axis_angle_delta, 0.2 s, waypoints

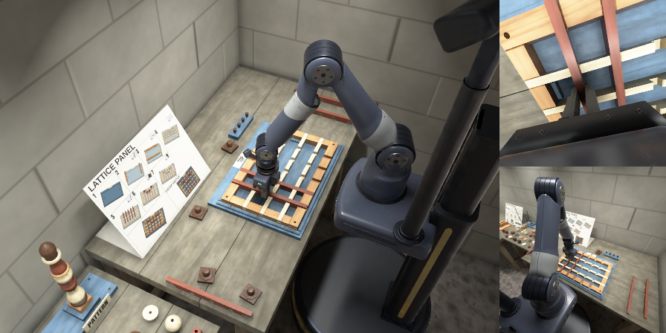R 414 127 43, 0 -1 -100, 0 -100 1, 13. Base. Camera 36 1026 1227, 30 -61 -73, -90 -43 -1

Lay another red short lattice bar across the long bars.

position: 0.0 0.0 -0.6; rotation: 0.63 -0.63 -0.45 0.1; gripper: 0.0
